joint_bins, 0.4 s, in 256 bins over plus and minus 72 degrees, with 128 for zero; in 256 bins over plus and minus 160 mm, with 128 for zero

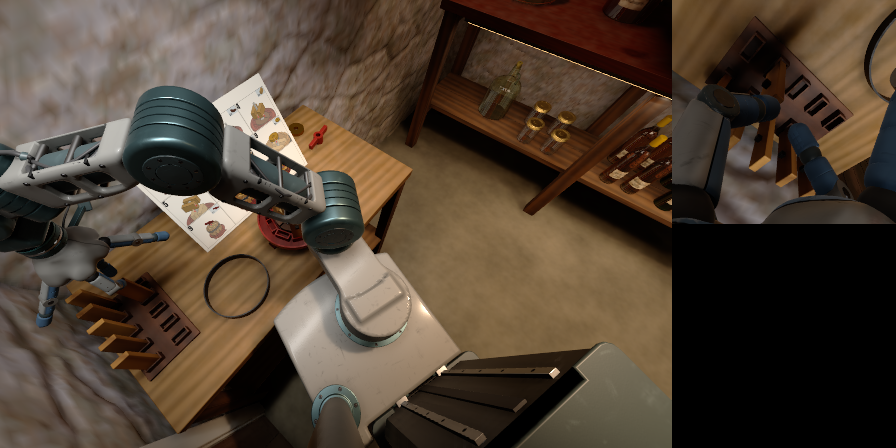R joints 0 -67 34 76 -6 68 -124, 391 437 169, -2 4 -100, -96 -28 1, 17, tips 0 -18 157, 124 0 139, 0 18 158, -124 0 138. Torso joints 584. Base. Camera -5 130 737, 40 -25 -88, -52 -85 0

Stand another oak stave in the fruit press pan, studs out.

124 131 132 124 129 128 126 27 128 128 128 128 128 128 128 128 128 128 128 128 128 128 128 128
